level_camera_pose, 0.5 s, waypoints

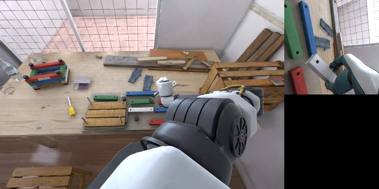R 156 661 526, 51 83 24, -47 4 88, 26, tips 15 26 124, 25 66 125, 6 66 125, -10 42 56, -22 41 52. Base. Head -51 54. Camera 793, 0 81 59, 100 0 0
R539665381551583524453504588026t500500500i500500500m500500500r500500500l500500500 B500500500 E500500

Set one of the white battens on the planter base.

R511662367543587526424518562011t504537485i497480493m499481492r499501499l500501499
